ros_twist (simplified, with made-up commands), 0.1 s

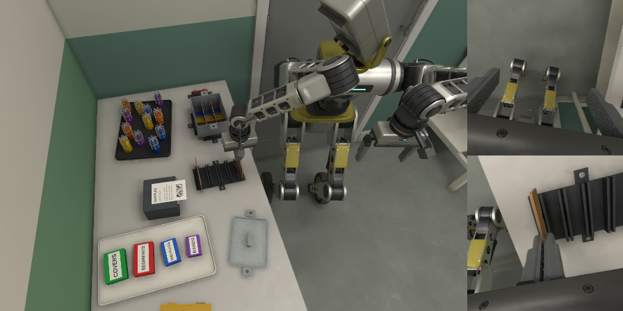R 263 -389 98, 1 -1 -100, 23 -97 1, 1. L 404 -7 300, 0 0 -100, 0 -100 0, 110. Base. Camera 852 -421 934, -58 1 -81, 0 100 1

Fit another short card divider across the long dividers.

right_twist: {linear: {x: -0.096, y: -0.043, z: 0.129}, angular: {x: 0.01, y: 0.05, z: -0.35}}
right_gripper: {position: 0.000}
left_twist: {linear: {x: 0.000, y: 0.000, z: 0.000}, angular: {x: 0.00, y: 0.00, z: 0.00}}
left_gripper: {position: 0.110}
cmd_vel: {linear: {x: 0.000, y: 0.000}, angular: {z: 0.00}}
